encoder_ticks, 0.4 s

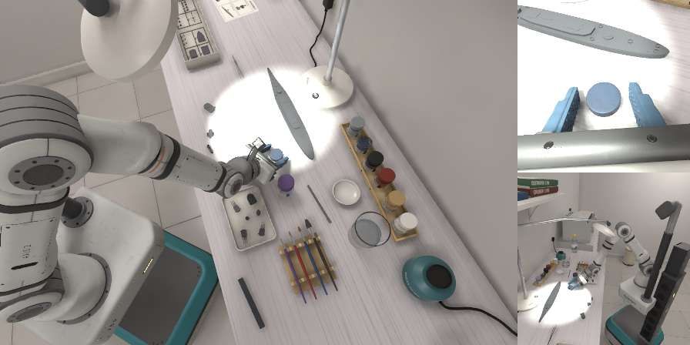R joints -56 36 122 155 34 11, 360 541 18, 24 78 -57, 96 -30 0, 56. Torso joints 350. Camera 515 190 718, -23 36 -91, 90 43 -6
1409,2455,3432,3811,2434,2179,56,350

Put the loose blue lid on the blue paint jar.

1410,2455,3432,3811,2434,2178,16,350
